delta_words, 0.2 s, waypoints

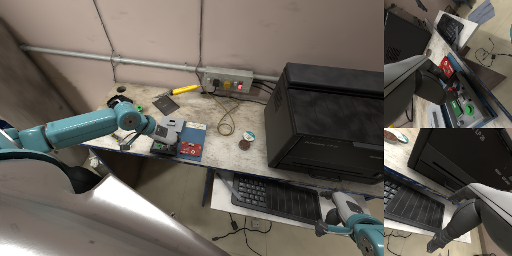R 381 558 105, 0 100 0, 52 0 85, 96, tips 15 -12 123, 21 106 124, 4 106 125. L -88 584 356, 0 96 29, -99 -5 16, 5, tips 15 -31 125, 16 -60 126, 6 -44 74. Base. Head 31 53. Camera 626, 0 80 60, 100 0 0

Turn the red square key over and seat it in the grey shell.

R right 0 L right 4 up 4 away 4 tipnear 8 ccw 12 tipright 5 close 1t500498499i500500500m500500499 B499500500
